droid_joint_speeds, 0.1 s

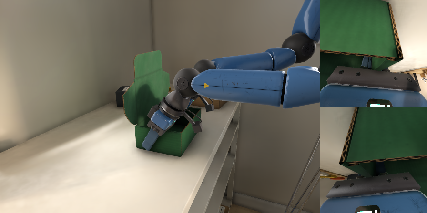R joints -31 12 73 -21 -61 35, 559 -5 25, 53 -5 -85, -3 100 -8, 16. L joints -4 1 88 -7 -58 7, 548 209 25, 52 7 -85, -3 100 7, 15. Torso joints 816. Base. Camera 250 724 342, 42 -85 -32, -90 -44 -3

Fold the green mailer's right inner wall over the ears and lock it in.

[0.00, 0.00, 0.00, 0.00, 0.00, 0.00, 0.85, 0.00, 0.00, 0.00, 0.00, 0.00, 0.00, 0.93, 0.000, 0.000, 0.000, 0.00]
